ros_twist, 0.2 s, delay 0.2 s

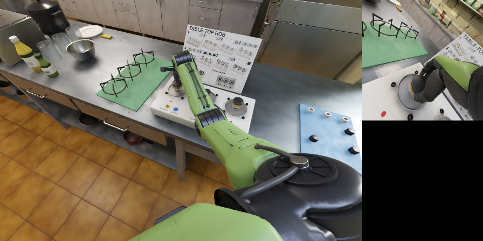R 706 -297 120, 1 0 -100, 94 -35 0, 51, tips 14 10 124, 23 77 125, 6 77 126, -10 43 56. Base. Head -26 54. Camera 115 -32 672, 52 -25 -81, -44 -90 0

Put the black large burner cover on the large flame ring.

twist: {linear: {x: 0.000, y: 0.000, z: 0.000}, angular: {x: 0.00, y: 0.00, z: 0.00}}
gripper: {position: 0.060}
thumb: {thumb_x: -0.001, thumb_y: -0.017, thumb_z: 0.000}
index: {index_x: 0.001, index_y: 0.017, index_z: 0.001}
middle: {middle_x: 0.001, middle_y: 0.015, middle_z: 0.001}
ring: {ring_x: 0.000, ring_y: 0.000, ring_z: 0.000}
cmd_vel: {linear: {x: 0.000, y: 0.000}, angular: {z: 0.00}}
head: {pan: 0.00, tilt: 0.00}
